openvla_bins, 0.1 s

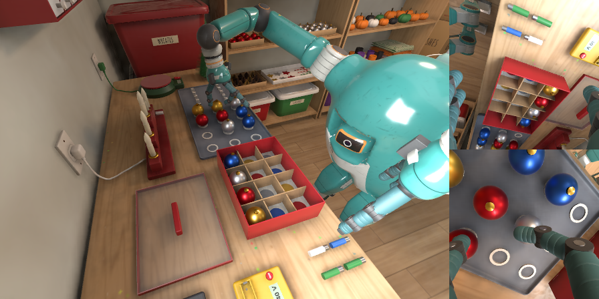R 1 -174 793, 22 75 62, 84 17 -51, 102, tips 0 -69 146, 12 -2 138, -12 101 130. L 248 87 350, -13 56 82, -80 43 -42, 126, tips 0 75 145, 12 -74 147, -12 -74 147. Base. Camera 534, -4 -72 -69

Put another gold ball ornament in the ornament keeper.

125 116 142 127 128 125 206 128 127 128 128 128 128 128 128 128 128 128 128 128 128 128 255 128 128 128 128 128 128 128 128 128 128 128 128
